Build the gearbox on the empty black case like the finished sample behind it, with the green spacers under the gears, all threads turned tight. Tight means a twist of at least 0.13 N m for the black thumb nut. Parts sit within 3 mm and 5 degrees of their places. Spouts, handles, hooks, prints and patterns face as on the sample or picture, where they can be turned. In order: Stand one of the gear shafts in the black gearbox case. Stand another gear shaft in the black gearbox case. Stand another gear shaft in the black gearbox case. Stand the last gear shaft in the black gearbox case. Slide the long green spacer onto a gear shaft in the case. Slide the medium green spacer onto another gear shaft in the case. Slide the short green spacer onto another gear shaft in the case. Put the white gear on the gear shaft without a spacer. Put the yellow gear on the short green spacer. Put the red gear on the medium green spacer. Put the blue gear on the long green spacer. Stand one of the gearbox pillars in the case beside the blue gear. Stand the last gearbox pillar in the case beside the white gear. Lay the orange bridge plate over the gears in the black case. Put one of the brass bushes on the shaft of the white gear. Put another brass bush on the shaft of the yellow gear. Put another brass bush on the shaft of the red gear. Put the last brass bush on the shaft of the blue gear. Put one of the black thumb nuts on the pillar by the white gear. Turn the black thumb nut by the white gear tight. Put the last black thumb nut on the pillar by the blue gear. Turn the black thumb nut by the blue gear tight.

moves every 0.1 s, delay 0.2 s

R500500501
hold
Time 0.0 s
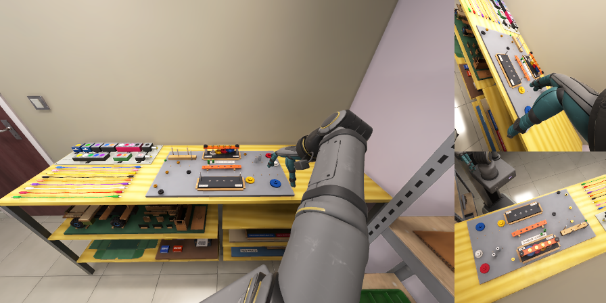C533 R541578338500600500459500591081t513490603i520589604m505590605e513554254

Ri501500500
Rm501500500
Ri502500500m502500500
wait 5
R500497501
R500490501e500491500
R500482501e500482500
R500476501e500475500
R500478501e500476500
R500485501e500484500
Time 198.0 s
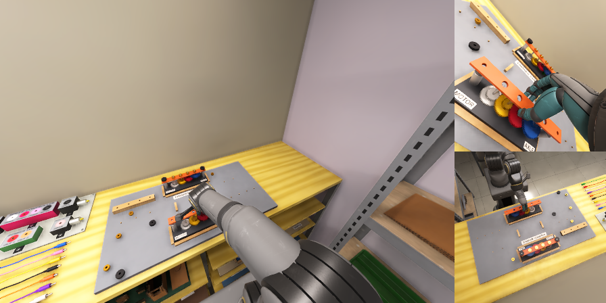C533 R470630345502600501461499592022t512520605i520554606m505555605e521552261

hold
R500501500
R501503500
R501504500
R501504501
hold
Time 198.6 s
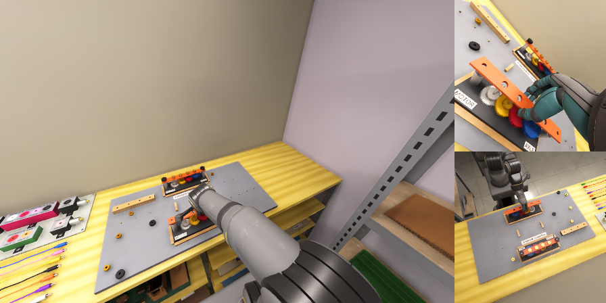C533 R470631344501600501461499592022t512520605i520554606m505555605e521552261

hold
hold
R500503500
R500506500
R500508501
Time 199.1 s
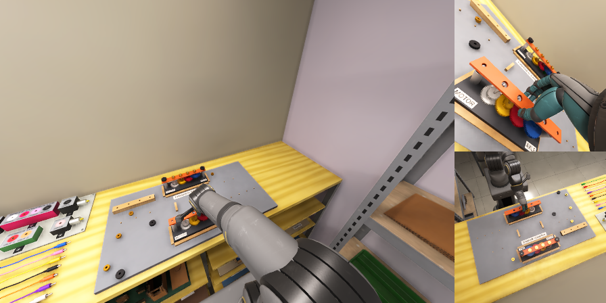C533 R470632344501600501461499592022t512520605i520554606m505555605e521552261

R500508501
hold
hold
hold
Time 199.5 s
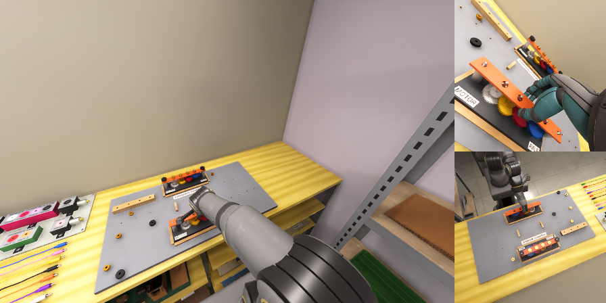C533 R470634344502600501461499592022t512520605i520554606m505555605e520552263

hold
R500500501t501508498i499496499m500497499
Rt501500500i500499500m500499500
Rt500499500i500501500m500501500
R501500501t500499500i500502500m500502500
Rt500499500i500503500m500503500
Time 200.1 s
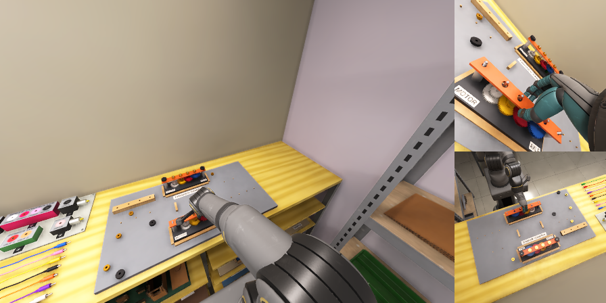C533 R470635344502600501461499592024t512518605i520554606m505555606e520552263

Rt500498500i500503500m500503500
Rt500496500i500507500m500506500
Rt501498500
Ri500504500
Rt501501500
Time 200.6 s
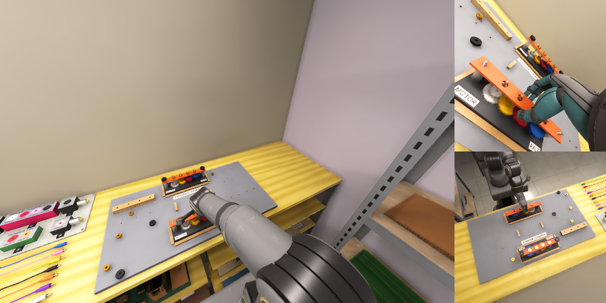C533 R470635344502600501461499592032t512516605i520560606m505560606e520552263

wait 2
R500495501499500501500
R499486501
R497479500499500501500
R492476499499500501500
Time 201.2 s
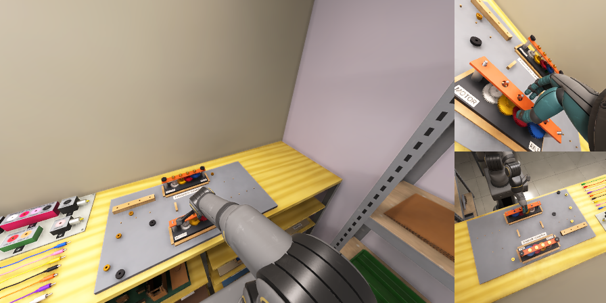C533 R470634344501600501461500592034t513516605i520563606m505563606e521552262

R483481497
R473489495
R461496492
R449499490500499500500
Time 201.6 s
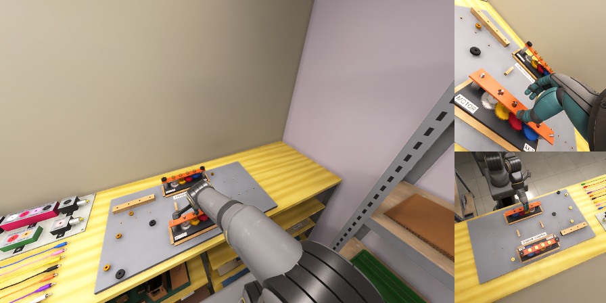C533 R466627344500600500461500592034t513516605i520563606m505563606e521552261

R440501488
R435502488
R435506487500499501500
R435511487
